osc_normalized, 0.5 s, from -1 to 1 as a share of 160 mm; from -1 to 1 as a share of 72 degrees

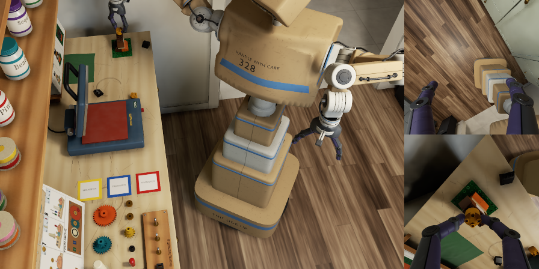R -47 -762 105, 10 -2 -99, 19 98 0, 25, tips 0 -19 145, 0 22 145. L 351 279 273, 0 0 -100, 0 -100 0, 126, tips 0 75 146, 0 -74 147. Base. Camera 1201 250 1356, -55 -25 -80, -43 90 1

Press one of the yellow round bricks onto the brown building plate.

[-0.001, -0.019, -0.058, 0.000, 0.001, -0.011, 0.84, 0.000, 0.000, 0.000, 0.000, 0.000, 0.000, 0.001, -0.002, 0.000, 0.000, 0.000, 0.000, -1.00, 0.000, 0.000, 0.000, 0.000, 0.000, 0.000, 0.000, 0.000, 0.000]
